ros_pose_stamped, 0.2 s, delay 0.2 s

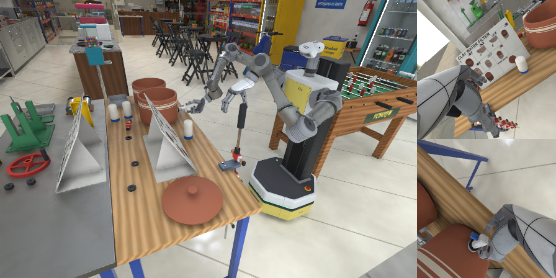R 751 -337 852, 100 3 1, 1 -16 -99, 26, tips 14 22 134, 16 80 135, 7 47 80, -11 44 71. L 657 151 1055, 0 0 -100, -100 0 0, 104, tips 9 10 133, 25 -112 135, 6 -113 135, -11 -113 131. Base. Camera 1157 978 1481, -34 -77 -54, -92 38 4
right_pose: {position: {x: 0.7509, y: -0.3369, z: 0.8520}, orientation: {x: -0.544, y: 0.448, z: -0.535, w: 0.467}}
right_gripper: {position: 0.0258}
right_thumb: {thumb_x: 0.0138, thumb_y: 0.0215, thumb_z: 0.1339}
right_index: {index_x: 0.0162, index_y: 0.0800, index_z: 0.1353}
right_middle: {middle_x: 0.0069, middle_y: 0.0469, middle_z: 0.0801}
right_ring: {ring_x: -0.0107, ring_y: 0.0436, ring_z: 0.0713}
left_pose: {position: {x: 0.6572, y: 0.1507, z: 1.0545}, orientation: {x: 0.707, y: -0.707, z: -0.001, w: 0.000}}
left_gripper: {position: 0.1037}
left_thumb: {thumb_x: 0.0088, thumb_y: 0.0099, thumb_z: 0.1331}
left_index: {index_x: 0.0249, index_y: -0.1125, index_z: 0.1348}
left_middle: {middle_x: 0.0065, middle_y: -0.1126, middle_z: 0.1353}
left_ring: {ring_x: -0.0114, ring_y: -0.1133, ring_z: 0.1313}
base: {forward: 0.0000, left: 0.0000, turn_left: 0.000}

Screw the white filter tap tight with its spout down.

right_pose: {position: {x: 0.7679, y: -0.3340, z: 0.8503}, orientation: {x: -0.557, y: 0.433, z: -0.552, w: 0.444}}
right_gripper: {position: 0.0256}
right_thumb: {thumb_x: 0.0136, thumb_y: 0.0216, thumb_z: 0.1339}
right_index: {index_x: 0.0160, index_y: 0.0805, index_z: 0.1356}
right_middle: {middle_x: 0.0069, middle_y: 0.0467, middle_z: 0.0794}
right_ring: {ring_x: -0.0107, ring_y: 0.0436, ring_z: 0.0714}
left_pose: {position: {x: 0.6571, y: 0.1502, z: 1.0548}, orientation: {x: 0.707, y: -0.707, z: -0.001, w: 0.000}}
base: {forward: -0.0001, left: 0.0000, turn_left: 0.000}
